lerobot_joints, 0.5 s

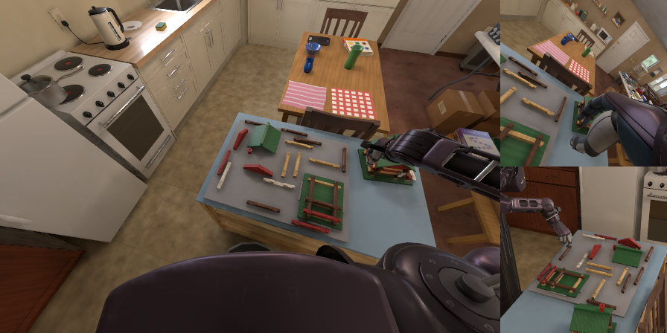R joints 63 92 -83 123 40 -65 82, 397 -411 1127, -1 -3 -100, 82 -57 1, 25, tips 12 21 104, 20 58 106, 6 58 105, -8 34 56, -18 33 50. Torso joints 882. Base. Head -2 60. Camera 116 -6 1586, 50 -2 -86, -4 -100 0
{"j1.pos": 63.0, "j2.pos": 91.5, "j3.pos": -83.0, "j4.pos": 123.0, "j5.pos": 40.0, "j6.pos": -64.5, "j7.pos": 82.2, "grip.pos": 31, "thumb_x.pos": 12.3, "thumb_y.pos": 20.8, "thumb_z.pos": 104.0, "index_x.pos": 20.1, "index_y.pos": 58.3, "index_z.pos": 105.5, "middle_x.pos": 5.5, "middle_y.pos": 58.2, "middle_z.pos": 105.2, "ring_x.pos": -8.4, "ring_y.pos": 33.7, "ring_z.pos": 55.6, "little_x.pos": -18.1, "little_y.pos": 32.6, "little_z.pos": 49.7, "t1.pos": 881.6, "forward.pos": 0.0, "left.pos": 0.0, "turn_left.pos": 0.0, "pan.pos": -2.5, "tilt.pos": 59.7}

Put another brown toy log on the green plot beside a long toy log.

{"j1.pos": 63.7, "j2.pos": 88.1, "j3.pos": -80.8, "j4.pos": 108.6, "j5.pos": 46.6, "j6.pos": -58.5, "j7.pos": 73.6, "grip.pos": 31, "thumb_x.pos": 12.5, "thumb_y.pos": 21.2, "thumb_z.pos": 104.1, "index_x.pos": 20.0, "index_y.pos": 57.5, "index_z.pos": 105.6, "middle_x.pos": 5.5, "middle_y.pos": 58.2, "middle_z.pos": 105.2, "ring_x.pos": -8.5, "ring_y.pos": 33.8, "ring_z.pos": 54.9, "little_x.pos": -17.6, "little_y.pos": 32.5, "little_z.pos": 49.3, "t1.pos": 881.6, "forward.pos": 0.0, "left.pos": 0.0, "turn_left.pos": 0.0, "pan.pos": -2.5, "tilt.pos": 59.7}
